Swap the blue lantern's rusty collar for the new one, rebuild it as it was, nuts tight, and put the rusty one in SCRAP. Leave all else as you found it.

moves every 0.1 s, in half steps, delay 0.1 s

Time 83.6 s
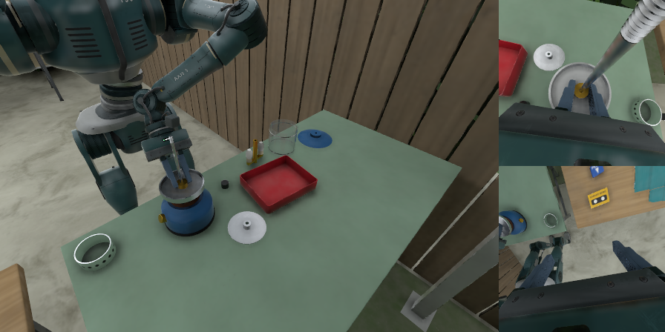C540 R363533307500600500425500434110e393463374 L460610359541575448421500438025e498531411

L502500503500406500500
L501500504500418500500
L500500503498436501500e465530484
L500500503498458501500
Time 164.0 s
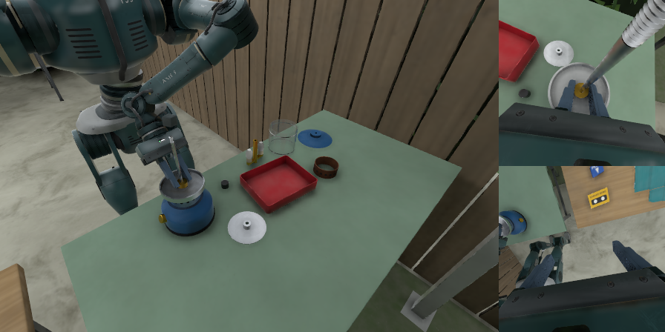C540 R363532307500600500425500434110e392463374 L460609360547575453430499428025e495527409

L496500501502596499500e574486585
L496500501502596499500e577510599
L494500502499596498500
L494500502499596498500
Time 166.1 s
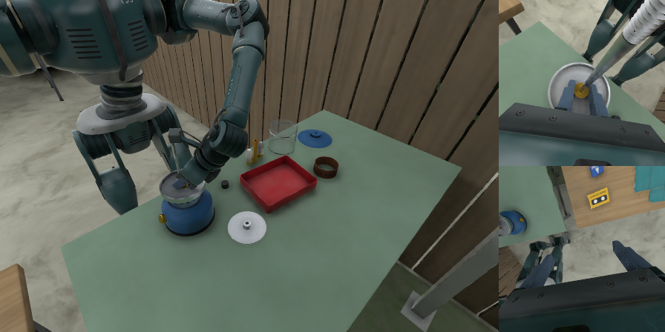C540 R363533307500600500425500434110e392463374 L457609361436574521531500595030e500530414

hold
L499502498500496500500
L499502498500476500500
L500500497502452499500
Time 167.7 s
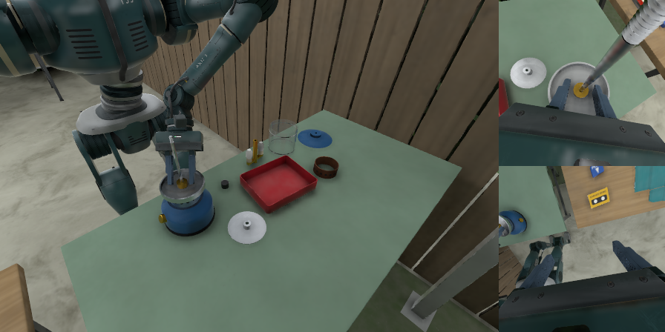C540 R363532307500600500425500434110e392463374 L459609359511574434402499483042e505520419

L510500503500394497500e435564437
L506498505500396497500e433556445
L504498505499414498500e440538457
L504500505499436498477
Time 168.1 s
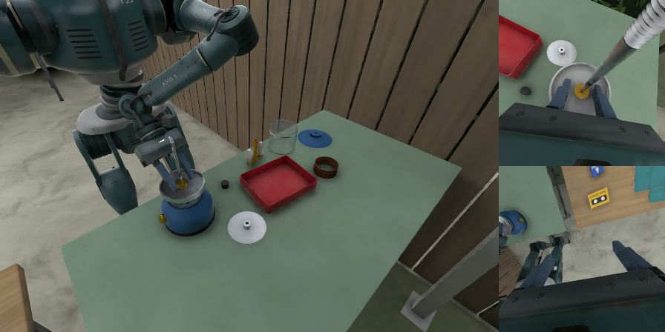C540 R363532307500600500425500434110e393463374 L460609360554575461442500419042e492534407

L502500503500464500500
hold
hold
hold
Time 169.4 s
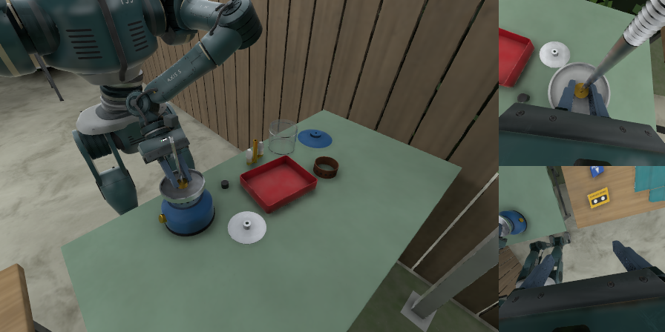C540 R363533307500600500425500434110e392463374 L460609359543574449425499434025e497528411

L496500501502596499500e575494593
L496500501499596498500e555476579
L494500502499596498500
L494500502499598498500
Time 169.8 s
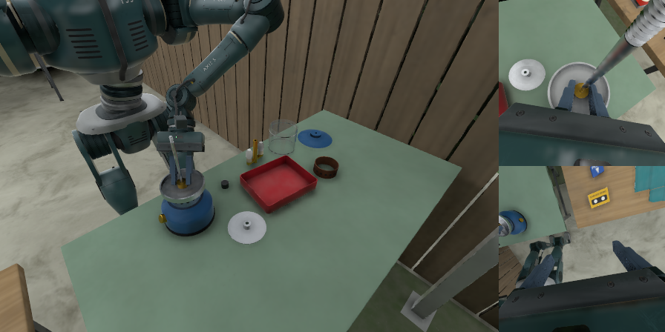C540 R363532307500600500425500434110e392463374 L458609359495574433400499505025e511523427

L495500504499596498500
L495500504499596498500
L496500505499596498500
L496498505499596498500e481516464
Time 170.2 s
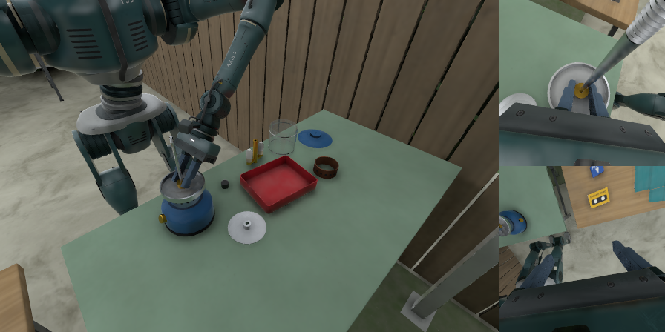C540 R363532307500600500425500434110e392463374 L457609359453574451427499568025e510513428

L496498505497596500500e490546470
L498498507497596500500e491566472
L499498506497594500500e482580463
L502498506497578500500e479572466
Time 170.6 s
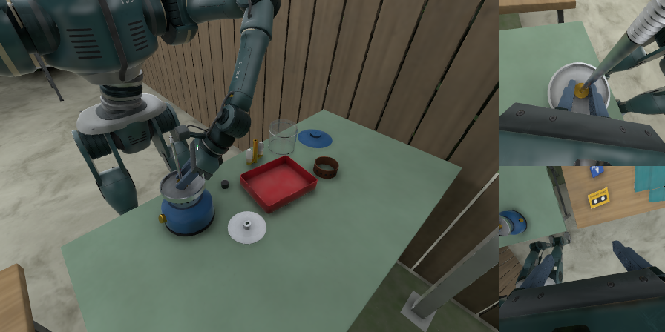C540 R363532307500600500425500434110e392463374 L456609360433574492487499599025e506521421

L502500503496558501500
L502498503496534501500
hold
hold
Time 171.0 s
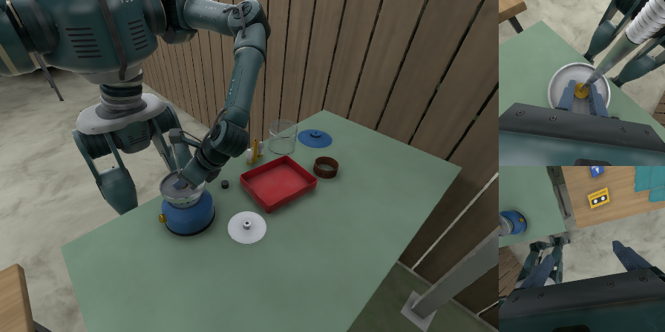C540 R363532307500600500425500434110e393463374 L457609361436574520530499595025e501531414

L501498502500502500517
hold
hold
hold
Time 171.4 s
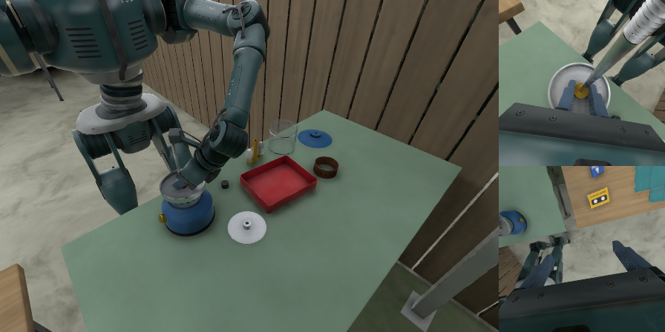C540 R363533307500600500425500434110e393463374 L457609361436574521531500595025e501531414

hold
hold
hold
L500502500
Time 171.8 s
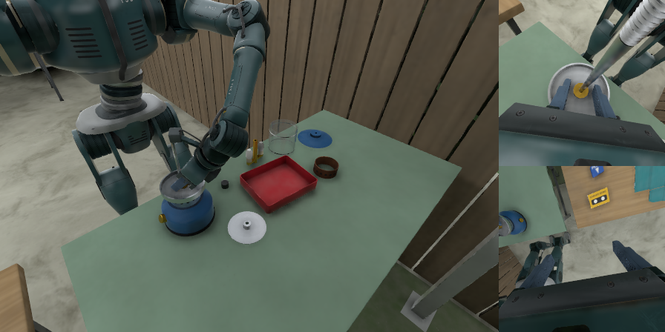C540 R363532307500600500425500434110e393463374 L457609361436574521531500595041e501531414

L500502500500496500500
L499502498500476500500
L500500497500452500500
L502500496500424500500
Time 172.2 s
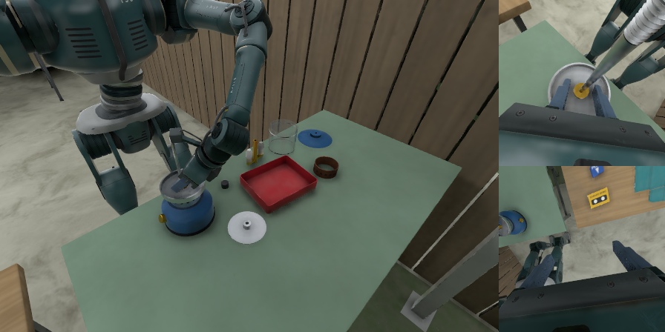C540 R363533307500600500425500434110e393463374 L456609361434574514520500598042e503530416

L502500493500404500500
L501498494500396500500
L501498492500394500500
L501498492500394500500
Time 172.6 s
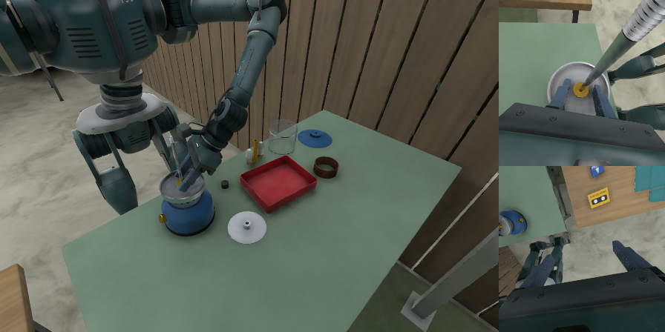C540 R363532307500600500425500434110e392463374 L457609360441574469453499588042e512523429

L504498492500394500500
L508498494497394500500e449452449
L511500494497394500500e466502455
L513502498499394498500e494556469
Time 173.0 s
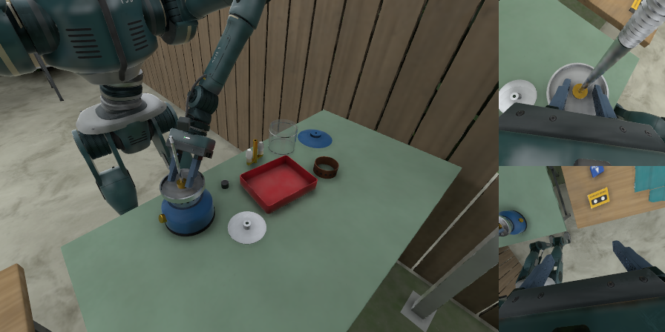C540 R363533307500600500425500434110e393463374 L457609359479574436405499530042e506509424

L511502502502394499500e495592466
L511502504503394498500e479598456
L511502504502394499500e455584444
L509500506502394499500e436564438
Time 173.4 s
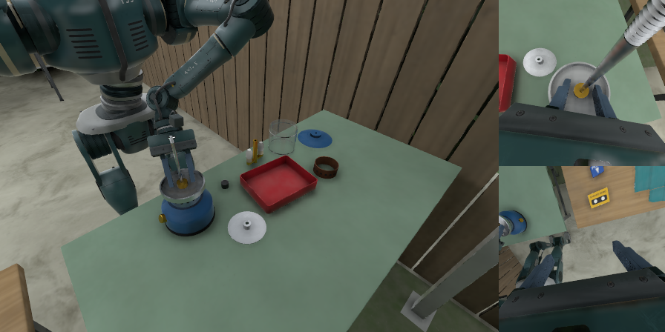C540 R363532307500600500425500434110e393463374 L459609359529575440411499455042e503525416

L506500505500398497500e432550443
L504498505500412497500e439536456
L504500505499434498477
L504498502499464498500
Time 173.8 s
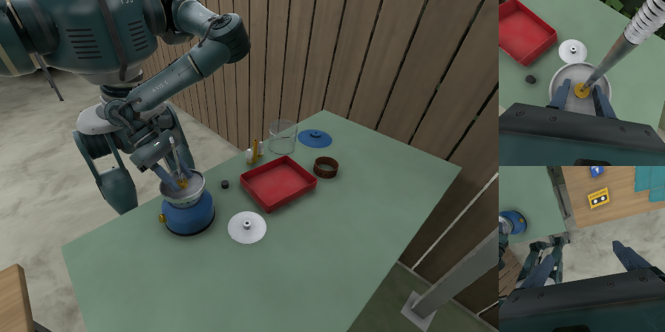C540 R363533307500600500425500434110e393463374 L460610360559575470454500411042e489536405

hold
hold
hold
hold
L501500502500504500493
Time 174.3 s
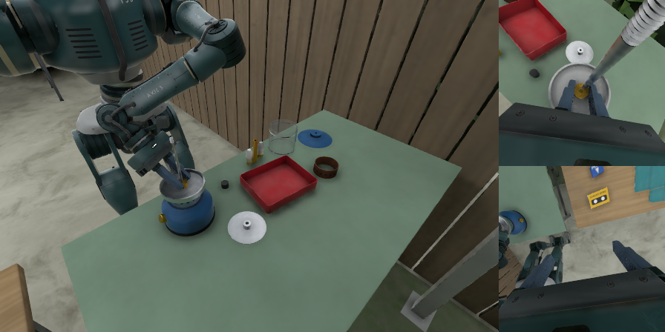C540 R363533307500600500425500434110e392463374 L461609360563574479469499405025e487538403

L501500502500522500500e512484506
L500500500500544500500
L500500497500568500504
L498500497500586500500e555450539
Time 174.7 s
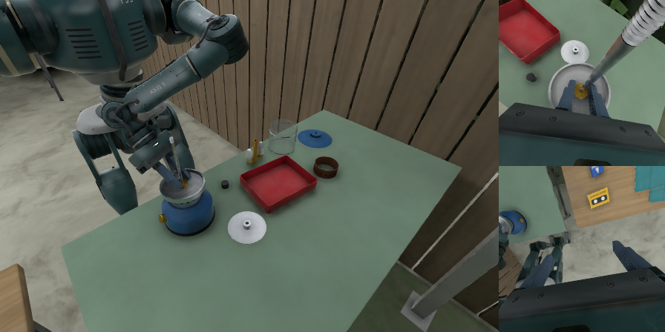C540 R363533307500600500425500434110e392463374 L460609360559574469455499411025e489536405

L498500497500594500500
L497500500500594500500e559448558
L496500501503596500500e572464579
L496500501502596499500e575492593
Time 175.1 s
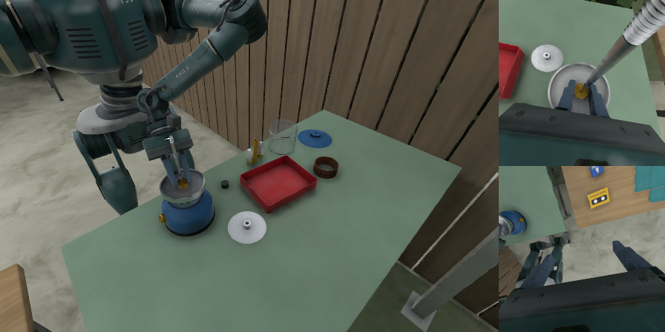C540 R363533307500600500425500434110e392463374 L460609359529574439410499456025e501526414

L494500502500596500500e555476579
L494500502499596498500
L494500502499596498500
L495500504499596498500
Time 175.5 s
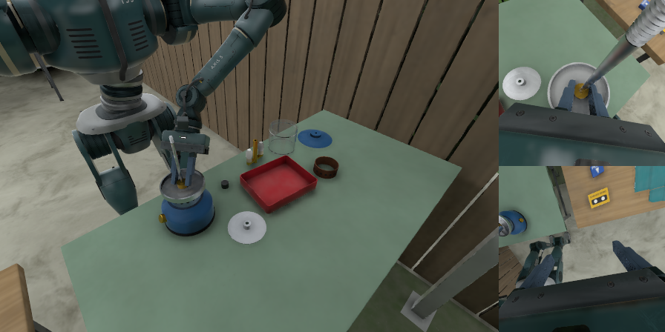C540 R363532307500600500425500434110e392463374 L458609359483574435403499523025e512520429

L496500505499596498500
L498500507499596498500
L498500507499596498500e480512467
L498498507497596500500e490546470
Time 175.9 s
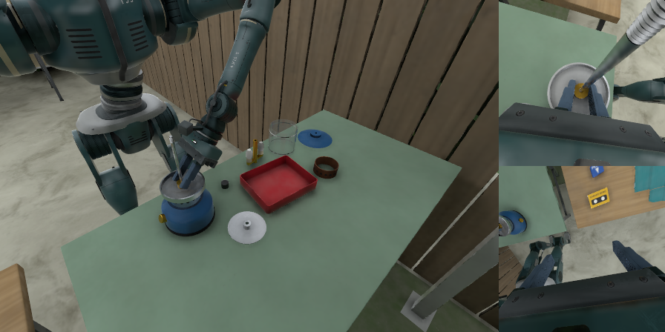C540 R363533307500600500425500434110e392463374 L457609359445574460440499580025e508513426

L499498506497596500500e491572469
L500500507497592500500e482578463
L502500506497576500500e479568468
L504500505497556500500
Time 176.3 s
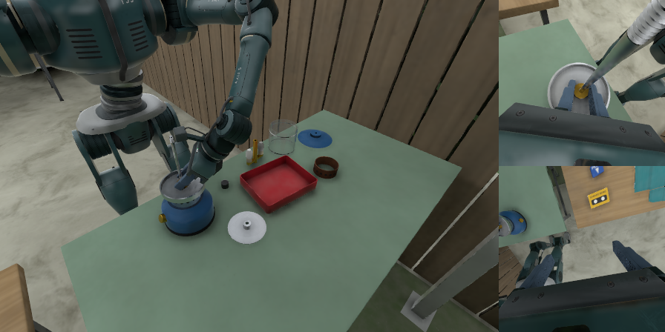C540 R363532307500600500425500434110e392463374 L456609361433574499497499600025e505525419

L504500502497532500500
hold
hold
hold
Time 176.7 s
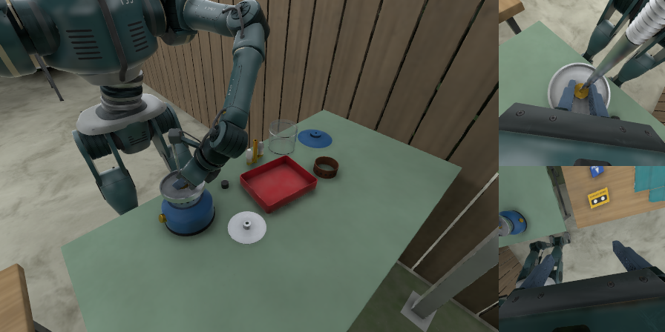C540 R363532307500600500425500434110e392464375 L456609361436574521531499595025e501531414

L503500500498502501517
hold
hold
hold
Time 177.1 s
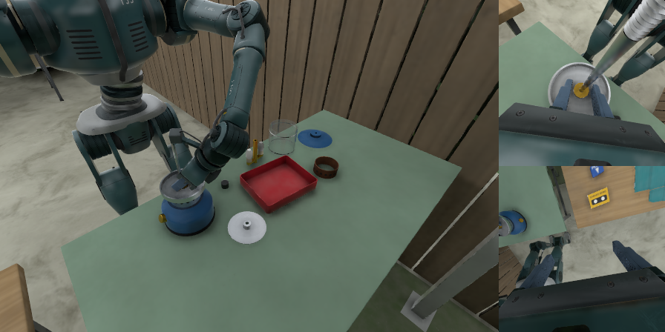C540 R363533307500600500425500434110e392464375 L457609361436574521531500595040e501531414

hold
L500500500
L500500500499486498500
L500500497499464498500
L500500497500438500500
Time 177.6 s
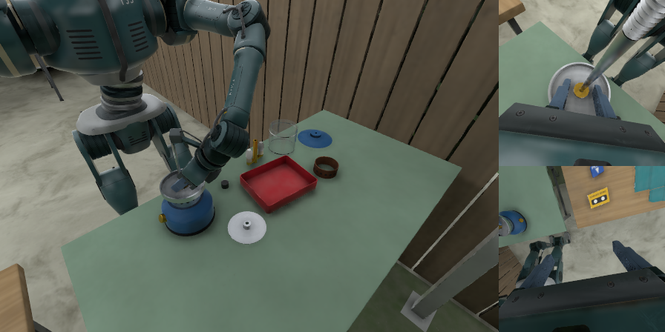C540 R363533307500600500425500434110e392464375 L457609361436574519528500596042e502530415

L501500494500414500500
L501498494500400500500
L501498492500394500500
L501498492501392502500
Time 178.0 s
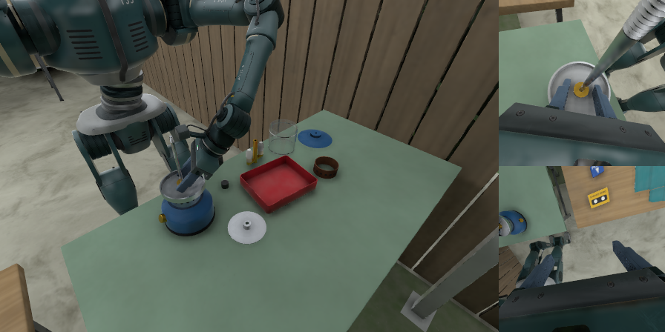C540 R363532307500600500425500434110e392464375 L457609360436574481472500596042e511524428

L502498493500394503500
L505498494498394501500
L508500494499394498500e455472447
L511500494499394498500e479526458
